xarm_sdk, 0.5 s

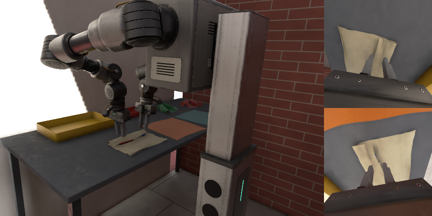R 386 -82 60, 0 14 -99, -100 1 0, 27. L 390 63 60, 0 -14 -99, 100 0 0, 27. Base. Camera -392 718 448, 62 -75 -25, -76 -64 4
right.set_servo_cartesian([386.1, -82.3, 60.4, -179.8, 8.3, -90.4])
right.set_gripper_position(206)
left.set_servo_cartesian([389.6, 62.5, 59.7, 179.7, 8.2, 89.9])
left.set_gripper_position(207)
base.move(0.0, 0.0, 0.0)

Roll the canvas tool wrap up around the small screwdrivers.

right.set_servo_cartesian([325.8, -90.4, 60.5, -180.1, 5.6, -90.4])
right.set_gripper_position(244)
left.set_servo_cartesian([329.7, 70.6, 59.9, 180.1, 5.5, 90.1])
left.set_gripper_position(245)
